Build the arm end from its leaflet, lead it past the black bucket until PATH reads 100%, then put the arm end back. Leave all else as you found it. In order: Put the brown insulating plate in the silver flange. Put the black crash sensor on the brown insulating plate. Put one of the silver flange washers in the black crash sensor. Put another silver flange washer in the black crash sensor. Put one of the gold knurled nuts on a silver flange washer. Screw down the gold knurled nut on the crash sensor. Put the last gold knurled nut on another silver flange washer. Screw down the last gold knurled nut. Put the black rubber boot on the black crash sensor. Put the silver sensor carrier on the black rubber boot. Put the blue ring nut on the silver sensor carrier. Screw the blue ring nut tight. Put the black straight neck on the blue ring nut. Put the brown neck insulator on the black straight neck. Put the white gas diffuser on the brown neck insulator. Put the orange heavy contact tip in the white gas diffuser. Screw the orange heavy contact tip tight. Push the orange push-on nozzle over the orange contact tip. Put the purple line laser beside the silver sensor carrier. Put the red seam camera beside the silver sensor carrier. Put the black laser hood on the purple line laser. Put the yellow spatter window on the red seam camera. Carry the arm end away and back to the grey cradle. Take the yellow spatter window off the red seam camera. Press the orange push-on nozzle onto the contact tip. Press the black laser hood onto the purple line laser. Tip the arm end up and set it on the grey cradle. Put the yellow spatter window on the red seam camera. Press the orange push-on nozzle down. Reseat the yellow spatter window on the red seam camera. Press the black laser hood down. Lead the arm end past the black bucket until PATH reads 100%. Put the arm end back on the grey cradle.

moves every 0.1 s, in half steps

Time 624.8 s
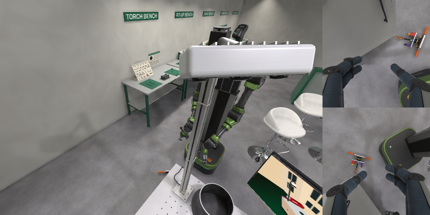C536 R568777497514595528587475543041t500470645i512529647m488529647e605696567 L603795445486591460469534589065t500542646i512460647m488460647e676694496

R531376483503462443500 L434372556557442496500
R524400487498466457500 L443370565555448492500
R516436491498476472500 L452368569554456489500
L459372569550464488500
L471388560542472488500
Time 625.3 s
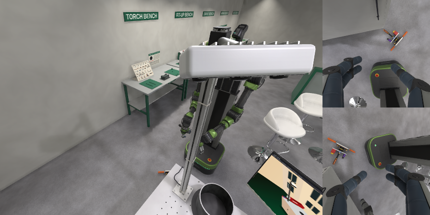C536 R572759494533588533567453558041t500470645i512529647m488529647e602695564 L592771457500600492440506580065t500542646i512460647m488460647e672693495

L480412550531480490500
L490444532520488492500
hold
hold
hold
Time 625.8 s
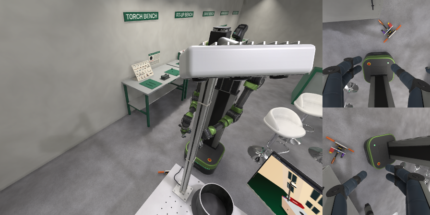C536 R572759494534588533566452558041t500470645i512529647m488529647e602695564 L590760464505600506433498575065t500542646i512460647m488460647e671693494

hold
hold
B500498501
B500494505
R501498503 B500487510
B500480516
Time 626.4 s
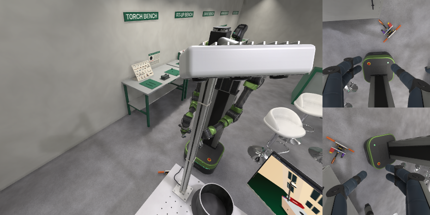C536 R572759494534588534565452559041t500470645i512529647m488529647e600695564 L590760464504600507432498574065t500542646i512460647m488460647e670693496

B500473521
B500466526
B500460530
B500455535
B500450539
